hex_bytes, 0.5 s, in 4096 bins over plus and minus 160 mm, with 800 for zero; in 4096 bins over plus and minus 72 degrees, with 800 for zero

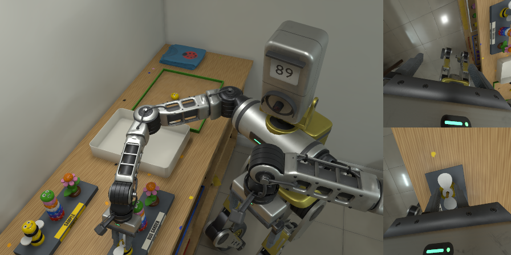R -215 975 493, -9 97 -24, -94 0 35, 33. L 141 669 389, 0 100 0, -61 0 80, 110. Base. Camera 1069, 0 69 73, 100 -1 0

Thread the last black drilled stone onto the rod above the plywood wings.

82A8575D1800808808B36800800800800800800000800800800
